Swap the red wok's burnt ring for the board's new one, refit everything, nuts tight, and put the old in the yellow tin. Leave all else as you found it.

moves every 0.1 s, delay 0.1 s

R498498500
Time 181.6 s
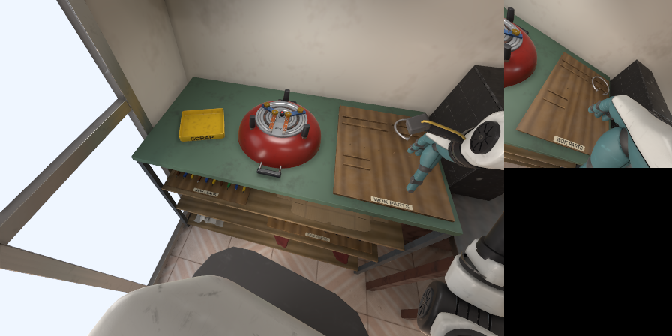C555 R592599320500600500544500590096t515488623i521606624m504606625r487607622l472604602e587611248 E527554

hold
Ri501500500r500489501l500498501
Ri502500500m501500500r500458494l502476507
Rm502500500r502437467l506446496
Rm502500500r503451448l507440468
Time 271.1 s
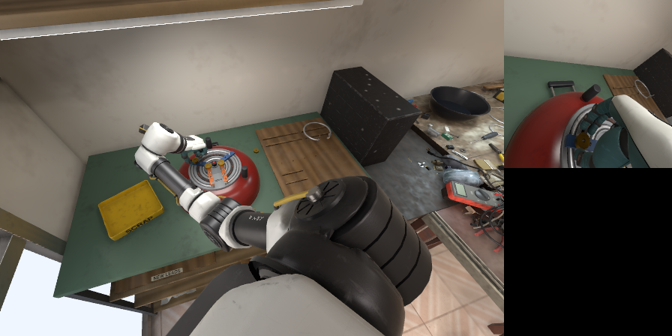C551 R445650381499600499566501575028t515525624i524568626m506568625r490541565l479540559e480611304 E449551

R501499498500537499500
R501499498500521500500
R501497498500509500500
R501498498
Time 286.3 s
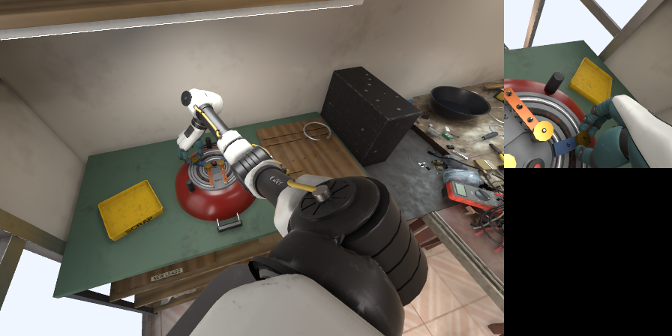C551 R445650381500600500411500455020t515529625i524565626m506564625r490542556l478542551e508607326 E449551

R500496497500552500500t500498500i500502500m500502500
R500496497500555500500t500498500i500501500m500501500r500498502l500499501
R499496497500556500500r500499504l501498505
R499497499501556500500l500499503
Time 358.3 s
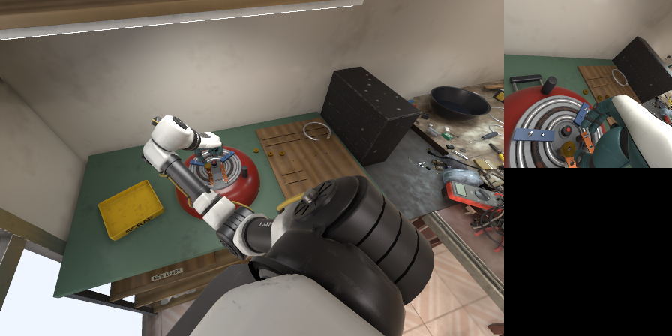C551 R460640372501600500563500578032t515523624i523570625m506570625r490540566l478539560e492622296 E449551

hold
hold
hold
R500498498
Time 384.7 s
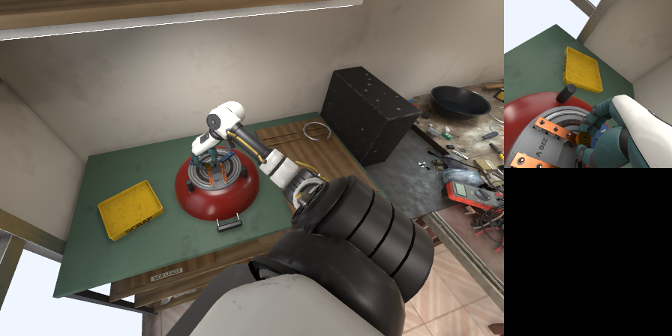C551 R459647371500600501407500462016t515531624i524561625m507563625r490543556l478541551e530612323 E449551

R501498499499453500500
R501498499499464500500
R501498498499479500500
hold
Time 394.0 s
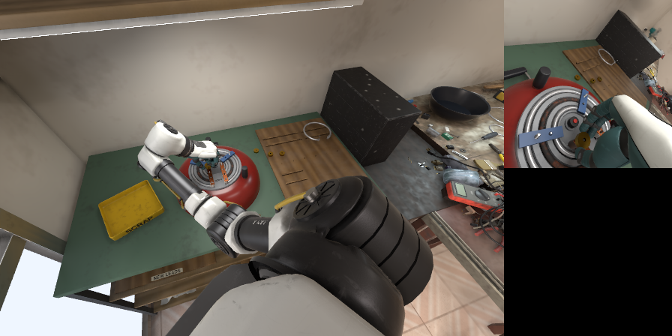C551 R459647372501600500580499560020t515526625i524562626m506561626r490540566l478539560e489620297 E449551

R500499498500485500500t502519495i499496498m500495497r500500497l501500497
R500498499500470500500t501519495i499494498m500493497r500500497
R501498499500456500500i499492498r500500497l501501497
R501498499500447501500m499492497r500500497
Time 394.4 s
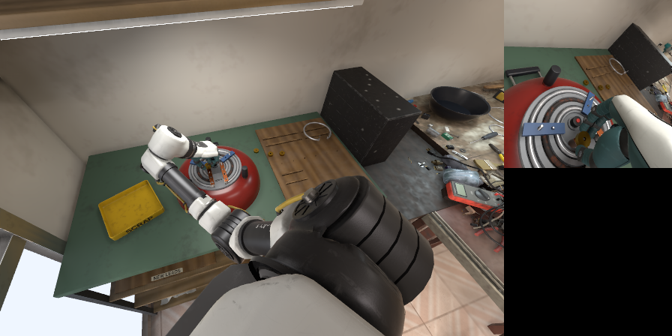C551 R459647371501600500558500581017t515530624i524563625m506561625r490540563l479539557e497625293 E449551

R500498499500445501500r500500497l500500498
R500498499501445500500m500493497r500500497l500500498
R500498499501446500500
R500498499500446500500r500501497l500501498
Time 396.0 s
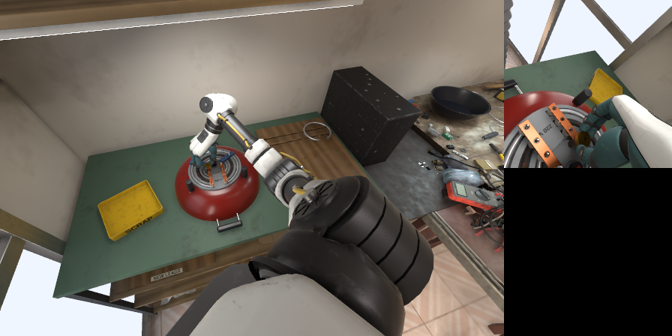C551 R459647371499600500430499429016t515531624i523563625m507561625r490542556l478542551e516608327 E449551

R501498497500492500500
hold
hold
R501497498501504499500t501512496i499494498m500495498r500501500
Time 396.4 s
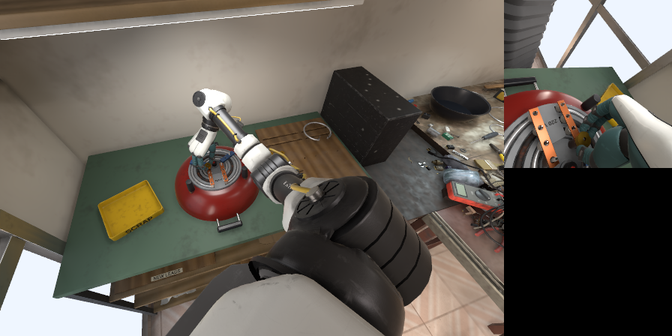C551 R459647371499600499439499420016t514531624i523562625m507561625r490542556l478542551e514607327 E449551

R501496498501511499500t501504499i500498499m500498499
R501496498501528500500t500499500i500501500m500501500r500499500
R501495499500546500500t501497500i500504500m500503500r500499500
R501495499500555500500t501496500i500505500m500505500
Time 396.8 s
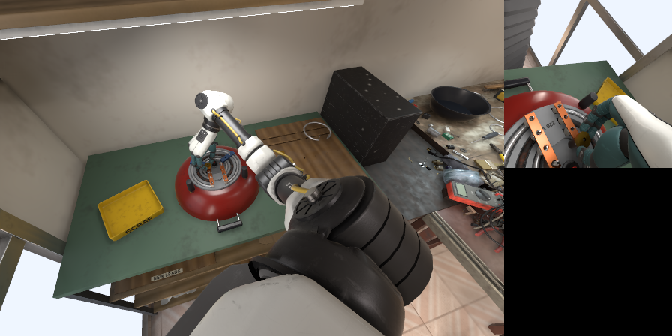C551 R459647371500600500422500438020t513528625i523563625m507563625r490542556l478542551e526611325 E449551

R501495499501557501500t501496500i500505500m500505499r500499504l500498503
R499496498501557501500t501498500i500502500m500504499l501497505
R498496498501556501500m500502500r500499507l500499503
R497496498501556501500m500500501l501498503
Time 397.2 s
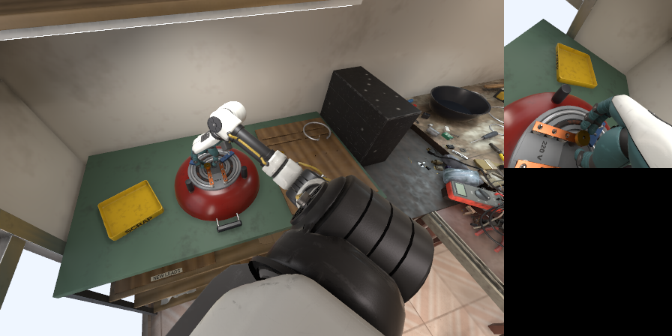C551 R459646371501600500401501511029t515525624i523568625m507569625r490541560l478540555e538617316 E449551

R498496499501555501500r500499503l501499503
R498497499501554501500r500500502l501499503
R499498499501554500500r500500502
R499498499501555500500l500500502
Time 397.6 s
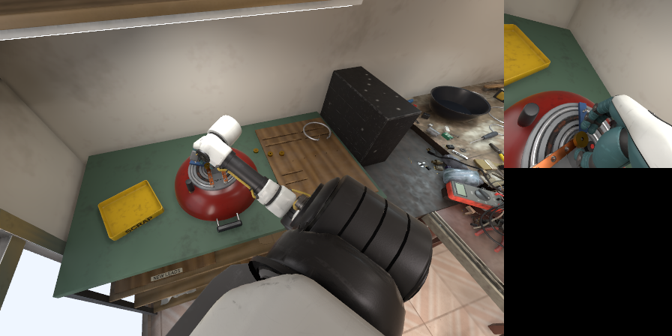C551 R459645371500600500435500576029t515525624i523568625m507569626r490540565l479539558e526627300 E449551

R499499499501556500500
R499499499501557500500
R499500499501557499500
R499500500501557499500
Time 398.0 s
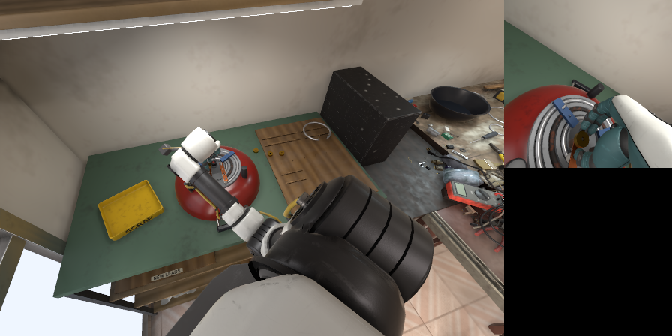C551 R459646371500600499507501600029t515525624i523568625m507569626r490540566l479539559e504628292 E449551

R500500500501556499500
R500499500501549499500
R500499499501540499500
R500499499501525500500
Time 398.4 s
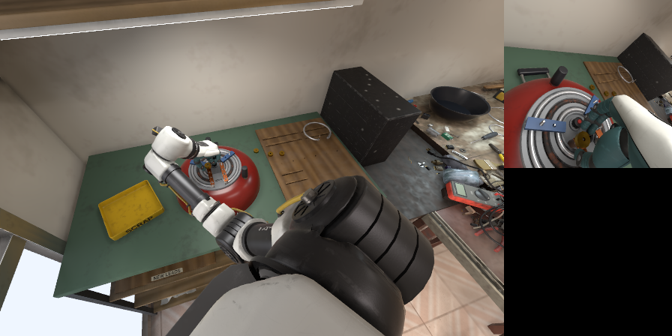C551 R459647371500600500571500570029t515525624i523568625m507569626r490540566l479539559e490621296 E449551

hold
hold
hold
hold
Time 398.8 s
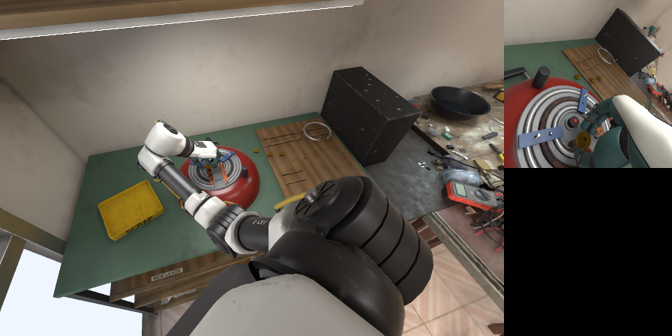C551 R459647371500600500581500558029t515525624i523568625m507569626r490540566l479539559e489620298 E449551

R500498499t500505500i500496501m500494500
hold
R500498499500499500500t500505500i500495500m500494500
Rt500501499i500498499m500499499
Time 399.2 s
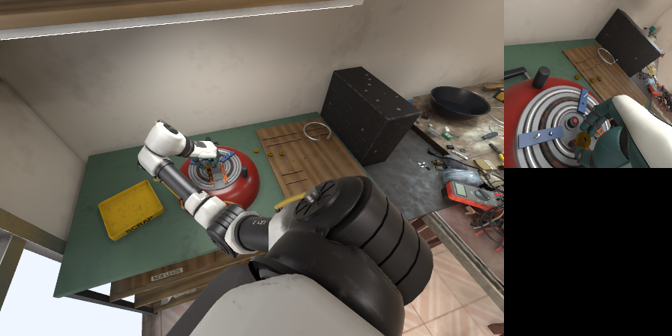C551 R459647372500600500581500559021t515528625i523564626m507563626r490540566l479539559e489620298 E449551

R501498499500498500500t500506498i500497498m499497498l500501499
R501498499500497500500t501513496i499494498m499494497r500500497l501501498
R500498498500492500500t502518495i499492498m499493497l501501497
R500498498500485500500t501515496i499494499r500500497
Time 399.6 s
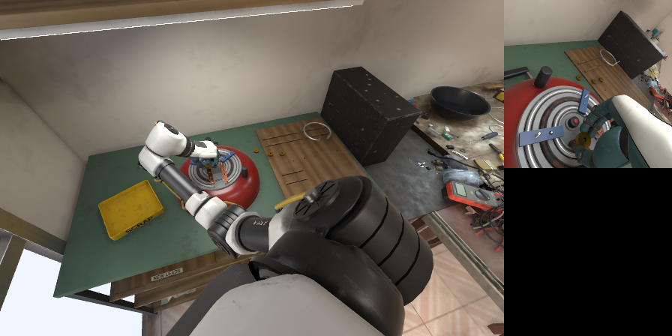C551 R459647371500600500577500563017t516529624i523562625m506562625r490540563l479540557e490621297 E449551

R501498498500470500500t500513497i500495499m500496499r500500497l500500498
R501498499500455500500t499510498i500496499r500500497l500500498
R501498499501447500500t499511497r500500497l500500498
R501498499501445500500t500513496i499494498m500495498r500501497l500501498
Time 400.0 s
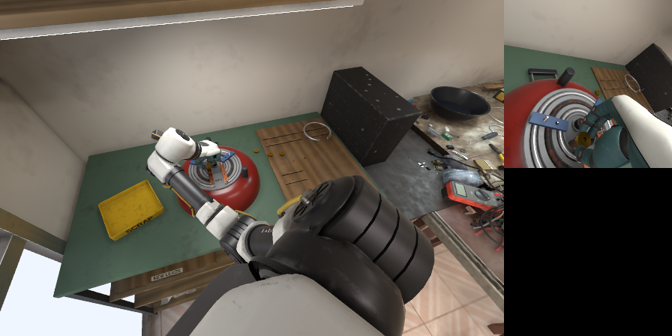C551 R459647372500600500533500594017t516529624i524562625m506562625r490540560l479540554e501627292 E449551

R501498499500446500500t500515495m500494498l500501498
R500498499500446500500t499516495i499493498r500501498l500501498
R500498499500444500500m500494497r500501498l500501498
R500498499500445501500
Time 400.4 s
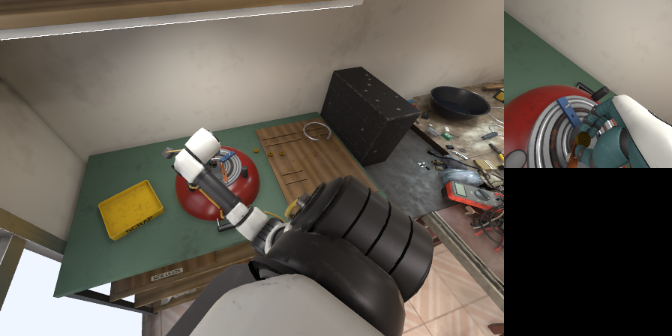C551 R459647372501600500459500591017t516530624i524562625m506562625r490541557l478541552e520629296 E449551

R500498499500445501500
R500498499500445501500r499501499
R500498499499444500500
R500499499499445500500
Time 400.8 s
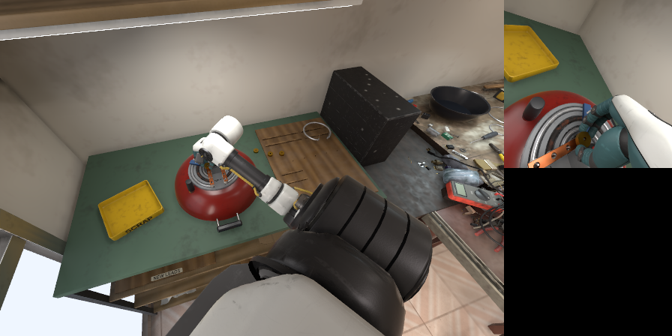C551 R458647371501600501407500537017t515531624i524562625m506563625r490542556l478542551e537620312 E449551

R500498499499445501500
R500498499499445501500
R500498500499445500500
R500498499499446500500
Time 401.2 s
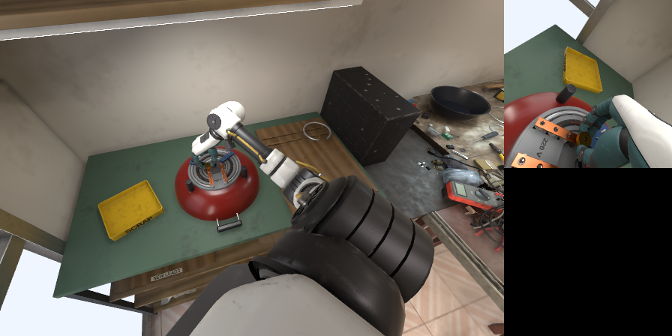C551 R459647371500600501407500462016t514531624i524562625m506563625r490542556l478542551e530612323 E449551

R500498499499453500500
R500498499499463500500t502514496i498492497r500501500
R500496498499479500500
R500495498
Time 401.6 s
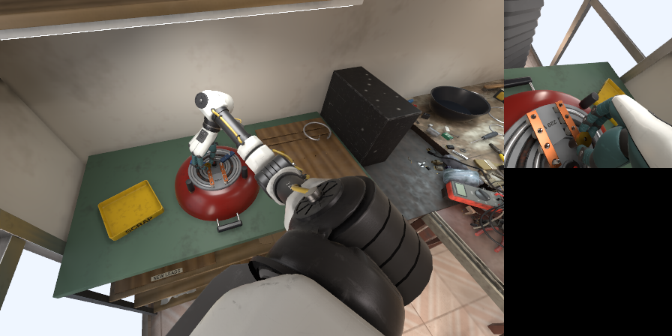C551 R459647371499600500438499421016t514531624i524561625m506563625r490543556l478542551e515608327 E449551

Rt502512497i499494498m500494498
Rt501509498i499495499m500495499
hold
hold
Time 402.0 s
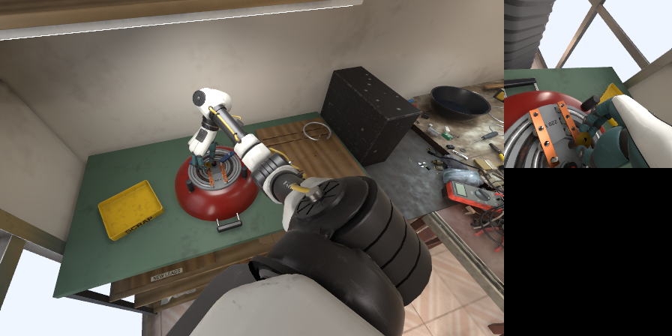C551 R459646371499600499439499421017t514530624i524561625m506563625r490543556l478542551e514607328 E449551

Rt502510497i499495498
R500493499
R500486498501502500500
R501483499501508500500
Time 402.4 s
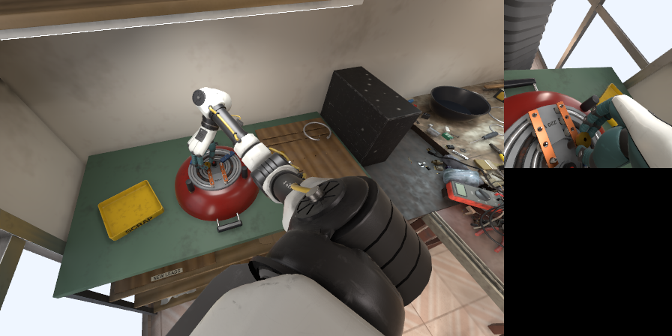C551 R459644371499600500438499421017t515530624i523561625m506563625r490543556l478542551e515607328 E449551

R502485499500514500500
R505489501500519500500
R508493503500520500500
R512496505500521500500
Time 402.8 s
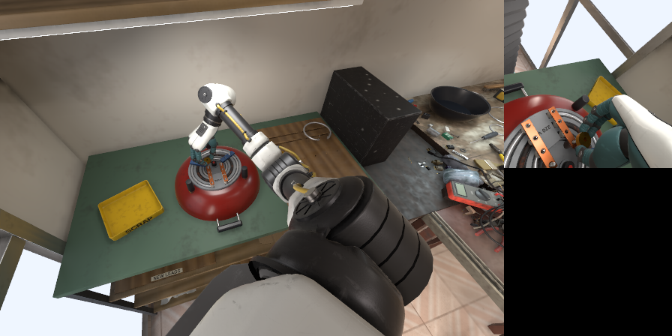C551 R460640372500600500421500438017t515530624i523562625m506563625r490543556l478542551e524608328 E449551

R513498506500520500500
R513498506500520501500
R513498507500521501500
R514498507500521500500
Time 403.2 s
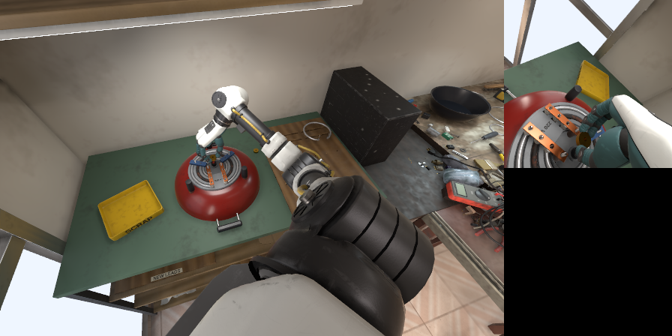C551 R466640375499600500407499463017t515530624i523562625m506563625r490543556l478542551e538606328 E449551

R514498507500520500500
R514498507500520500500
R513499507500520500500
R513499507501521500500
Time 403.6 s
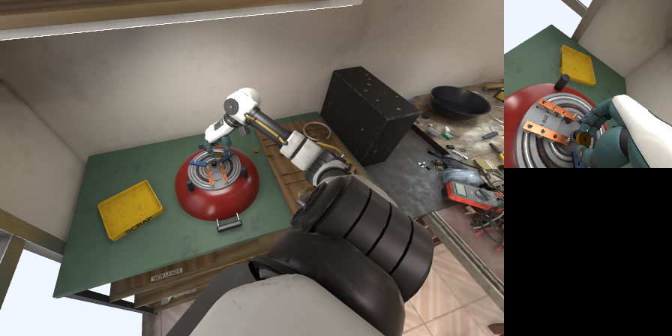C551 R471640379500600500400500491017t515530624i523562625m506563625r490543556l478542551e551602328 E449551

R513499507501521500500
R514498507500520500500
R513498507500520500500
R513498507500521500500
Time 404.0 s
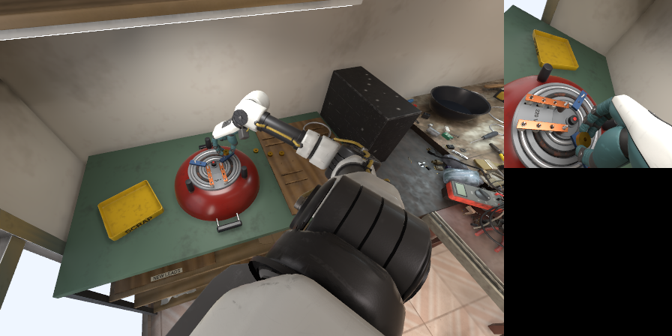C551 R477640382500600500402500520017t515530624i523562625m506563625r490543556l478542551e561596327 E449551

R513499507500521500500
R513499507500521500500
R513498507500520500500
R513498507500520500500
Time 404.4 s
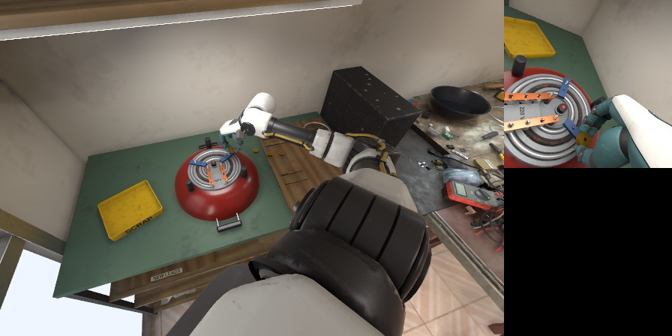C551 R482640386500600500412500548017t515530624i523562625m506563625r490543556l478542551e568589327 E449551

R513498507501521500500
R513499507501521500500
R513499507500521500500
R513499508500521500500
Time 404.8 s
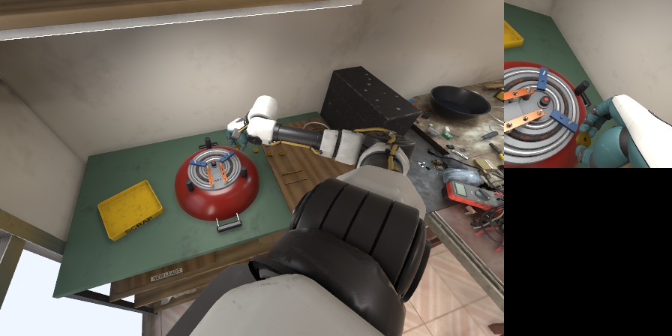C551 R488640389499600501429499571017t515530624i523562625m506563625r490543556l478542551e572585326 E449551

R513499508500521499500
R513499507500521499500
R513499508500521500500
R515501508500520500500
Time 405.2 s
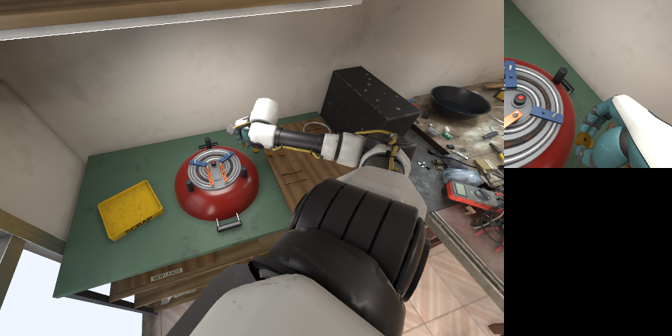C551 R493640393500600501453499588017t515530624i523562625m506563625r490543556l478542551e572587325 E449551

R517502510500520500500
R519505511500521500500
R521507513500521500500
R526512515500520499500
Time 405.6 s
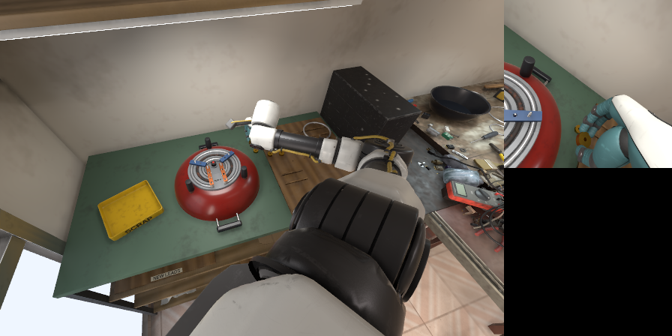C551 R501642398500600500481500598017t515530624i523562625m506563625r490543556l478542551e571591323 E449551

R533518519500519499500
R539524523500519500500
R541527525501519500500
R542528525501519499500t501511497i499493498m500495498
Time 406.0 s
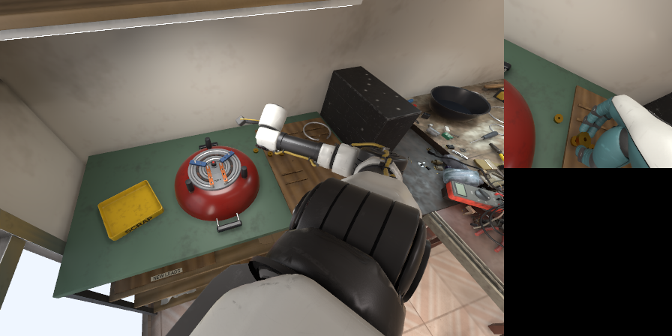C551 R516652407500600500507500600017t515530624i523562625m506563625r490543556l478542551e569595322 E449551

R542528525500519499500t501513496i499492497m500494497
R543527525500519500500t501514496m500493497
R543528525501519500500i498492497
R538528522501517499500
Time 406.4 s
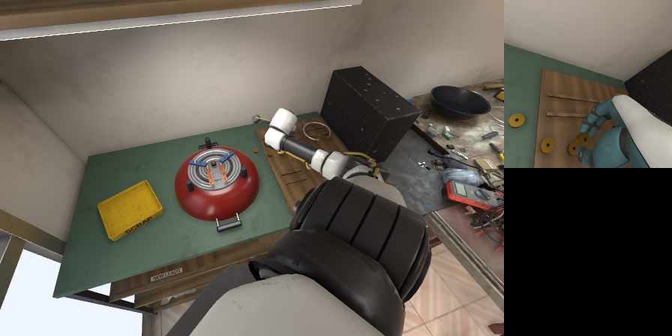C551 R534664418500600500534500594016t515530624i524561624m507562625r490543556l478542551e561602321 E449551

R530529518501514499500t502515496
R519526511500509499500
R508521504
R501512500501501500500
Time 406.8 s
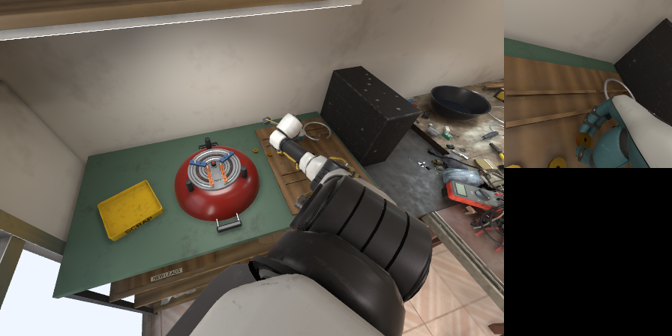C551 R543675423500600499546501589017t515530624i523561624m507562625r490543556l478542551e549607323 E449551

R499504499t502512497i499494498m499495498
Rt502510498i499495499m500496499
R500499498
hold
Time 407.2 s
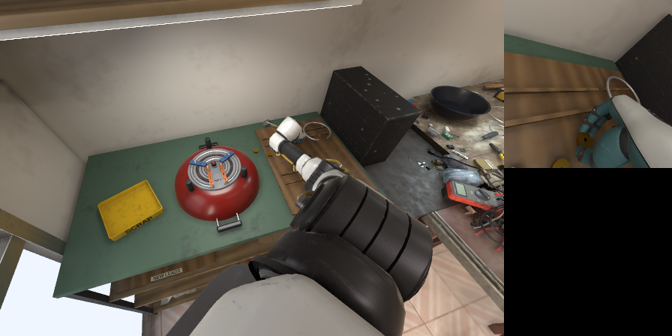C551 R543676423500600500547500589017t515530624i523561625m507562625r490543556l478542551e547608323 E449551

Rt501507498i500496499m500497499
R500499499t500502499i500498499m500499499
Rt500499500i500501500m500501500
Rt500497500i499504500m500503500
Rt500496500i500506500m500505500
Rt500494500i500507500m500507500r500499502l501498502
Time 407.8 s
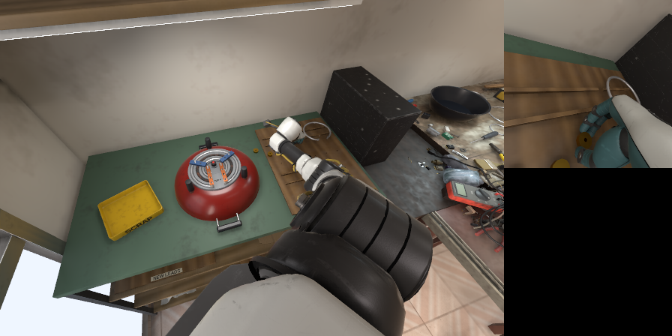C551 R543677423500600500547500588022t515527624i523564625m507565625r490543556l478542551e547608323 E449551

Rt500497500r500498506l501497503
Rr500499504l500498505
Ri501501500m499500500
Rr500500502l501500503
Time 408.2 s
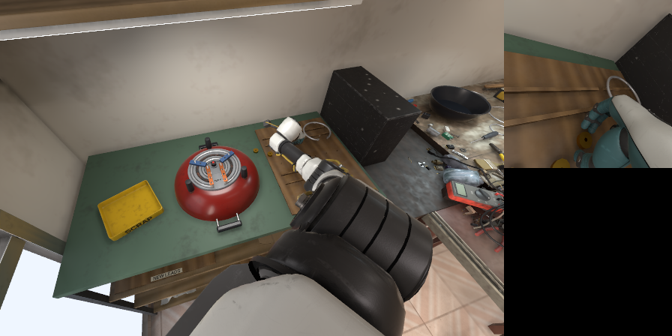C551 R543677423500600500547500588032t515523624i523570625m507571625r490541561l478539555e547608323 E449551

Rl501500502
R499497499r500500502
Rr500500502l500500502
Rr500500502
Rr500500502
hold
R500495498r500499501
R500490498r500499501
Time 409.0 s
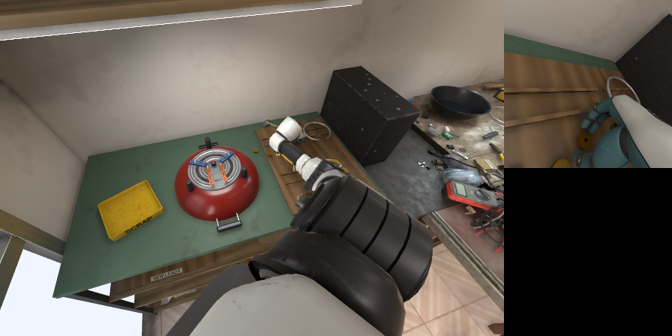C551 R543677423500600500547500588032t515523624i524570625m506570625r490541565l478539559e548608323 E449551

R500483498
R499477499500499500500
R500476499
R499479499
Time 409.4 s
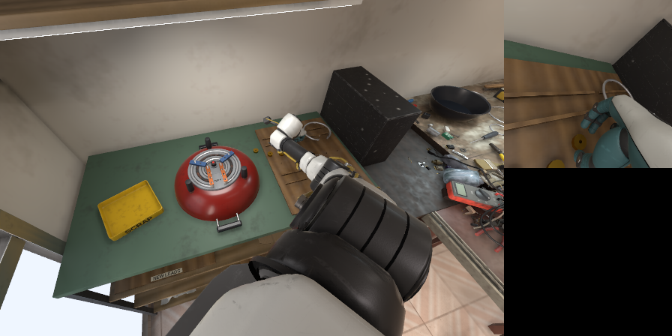C551 R543670423500600500546500589032t515523624i524570625m506570625r490540566l478539559e554605323 E449551

R499486498
hold
hold
hold
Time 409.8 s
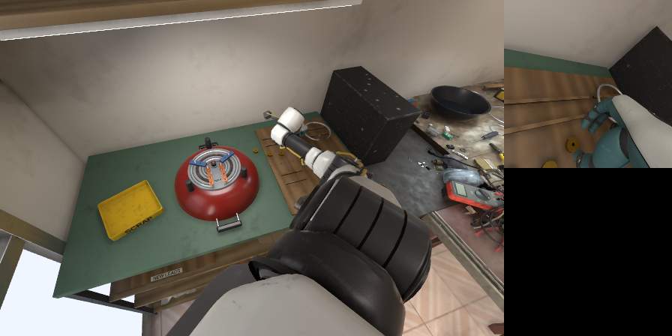C551 R543666423500600500546500589032t515523624i524570625m506570625r490540566l478539559e556603324 E449551

hold
hold
hold
R499499499
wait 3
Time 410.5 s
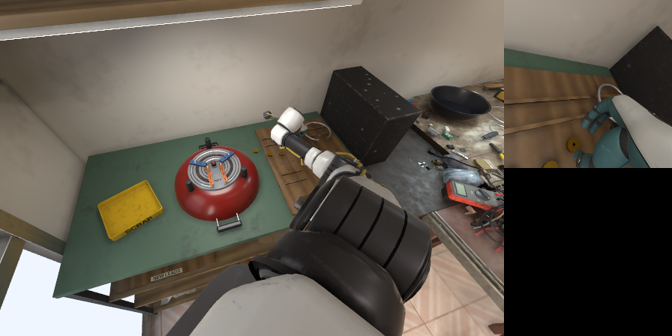C551 R542666423500600500546500589032t515523624i524570625m506570625r490540566l478539559e555604324 E449551

Rt500499500i499502501
Rt500492501i498511502m500492496
Rt500479502i496523502m499481479
Rt500471500i495529499m500475461
Rt501474497i494523496m500484459
Rt500485497i495512497m501496477
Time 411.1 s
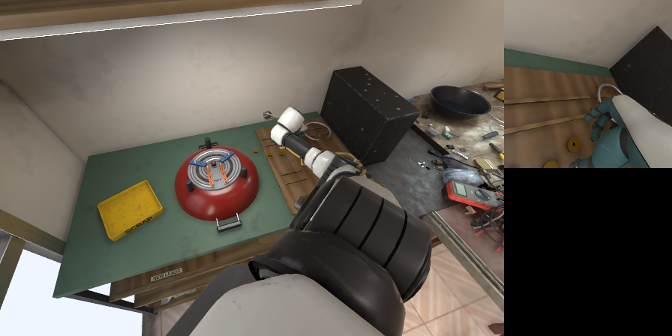C551 R542666423500600500546500589059t515498626i519598626m505545593r490540566l478539559e555604324 E449551

Rm501498491
Rm500500495
hold
R495497500500498500500t500511501i500489501
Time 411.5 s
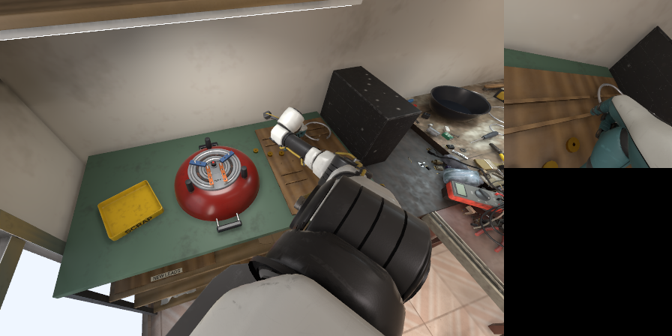C551 R542666423500600500546500589071t515488623i515604624m506543575r490540566l478539559e555604324 E449551

R487496502500493500500t500512501i500488501
R477496504500488500500t500513499i500488499
R469495506500484500500t500511494i500489489
R465494507500481500500t501512487i501487483
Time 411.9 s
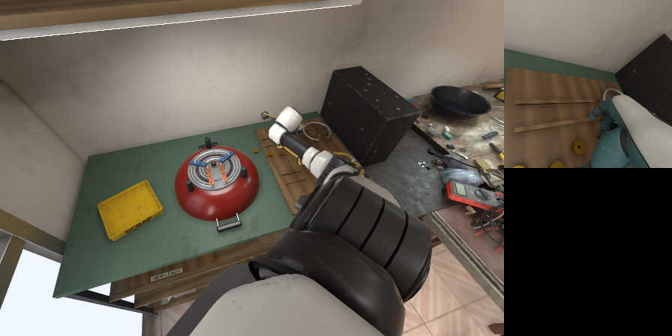C551 R536666425500600500535500594049t515503623i515589624m506544574r490540566l478539559e552605324 E449551

R463494508500480501500t501511484i501490485
R463495508500480501500t501511489i501490493
R463494508500480501500t501512494i501490498
R465493506501480501500t501510498i501495500
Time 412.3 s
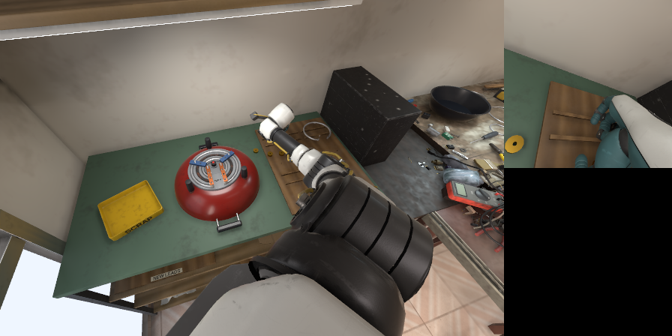C551 R522664428499600500508501600026t516518608i516573608m506544574r490540566l478539559e543606327 E449551

R467492503501480501500t500503499i501495500
R471490498500480500500
R476486494500480500500i500497500
R481481488501480501500t501502500
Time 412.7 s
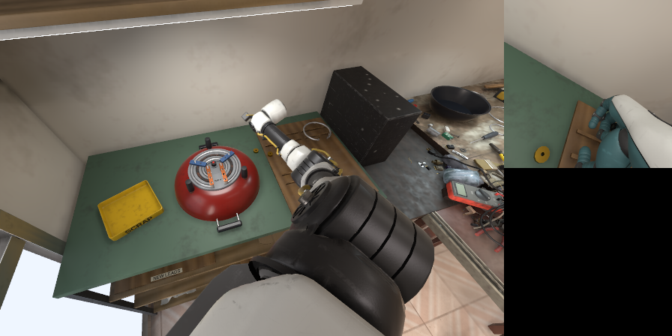C551 R509661429499600499480500598017t517524606i518567608m506544574r490540566l478539559e540605329 E449551

R487478482501480501500t501503500
R490475476500480501500t500501500
R493473473500480501500t500502500i501496499r500500499
R494473472500481501500i500499500r500501500
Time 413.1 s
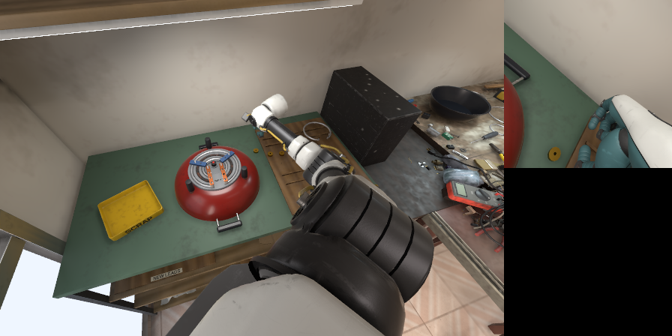C551 R503653422498600500453499589015t517526606i517567608m506544574r490540566l478539559e553600328 E449551

R493474472500480501500t500503499i500497499r500500499
R491476471499480501500t500501500i499502500r500500501
R489479470499480501500
R487484469499480501500
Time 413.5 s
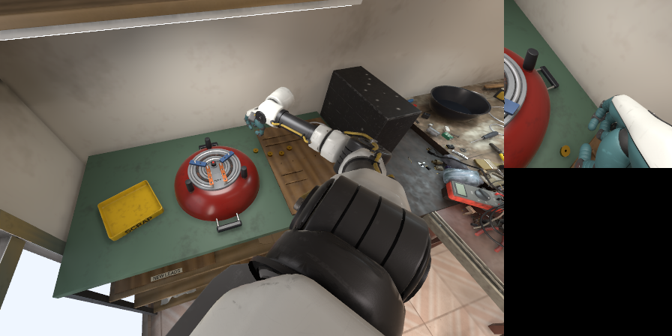C551 R500644411497600500431498572012t517528606i517566607m506544574r490540566l478539559e567586329 E449551

R485489469500480501500
R482492469500480501500
R480495468500480501500
R479498468500481501500
